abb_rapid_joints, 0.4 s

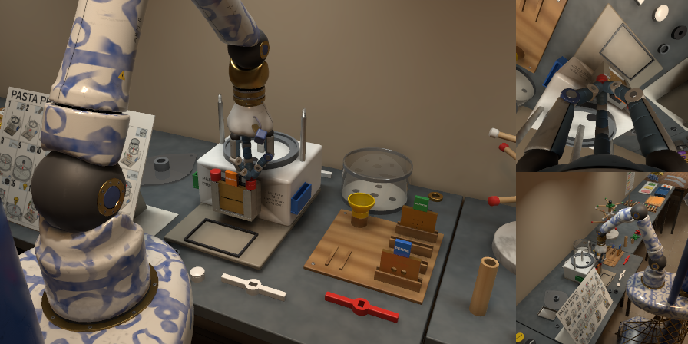R joints 15 23 -4 115 3 42 -106, 446 -126 161, 0 0 -100, 7 100 0, 0, tips 0 -6 148, 7 5 148, -8 4 148. Torso joints 571. Base. Camera -427 -347 654, 85 20 -48, 22 -97 -2
MoveAbsJ [14.6,22.6,-4.2,115.3,2.6,42.4,-106.4], vmax, fine, tool0;
g_MoveTo 0.0;
Set_thumb [0.0,-6.3,147.8];
Set_index [7.1,4.8,148.0];
Set_middle [-7.9,4.5,148.0];
Set_torso [570.8];
Set_base [0.0,0.0,0.0];

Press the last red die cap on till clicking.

MoveAbsJ [14.7,24.3,-4.0,115.7,2.7,40.3,-106.5], vmax, fine, tool0;
Set_thumb [0.0,1.6,143.5];
Set_index [-1.6,-0.7,142.0];
Set_middle [0.8,-0.3,141.8];
Set_base [0.1,-0.1,0.0];
